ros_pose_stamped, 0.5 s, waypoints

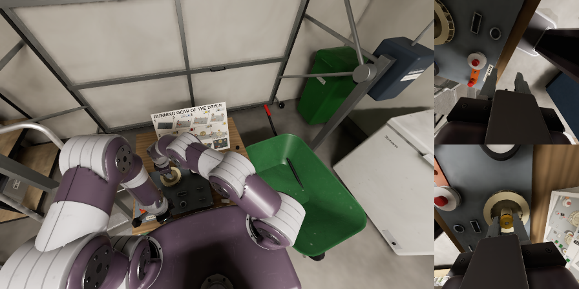R 451 137 81, 0 -1 -100, 100 4 0, 29. L 225 149 136, 0 0 -100, -97 -25 0, 40. Base. Camera 12 -16 893, 56 -15 -82, -25 -97 0
right_pose: {position: {x: 0.4509, y: 0.1371, z: 0.0807}, orientation: {x: 0.692, y: 0.722, z: -0.003, w: 0.001}}
right_gripper: {position: 0.0285}
left_pose: {position: {x: 0.2254, y: 0.1490, z: 0.1361}, orientation: {x: 0.790, y: -0.613, z: 0.002, w: 0.000}}
left_gripper: {position: 0.0402}
base: {forward: 0.0000, left: 0.0000, turn_left: 0.000}

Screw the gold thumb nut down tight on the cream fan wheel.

right_pose: {position: {x: 0.4516, y: 0.1371, z: 0.0807}, orientation: {x: 0.963, y: 0.270, z: 0.001, w: 0.003}}
right_gripper: {position: 0.0000}
left_pose: {position: {x: 0.2257, y: 0.1487, z: 0.1361}, orientation: {x: 0.790, y: -0.613, z: 0.001, w: 0.000}}
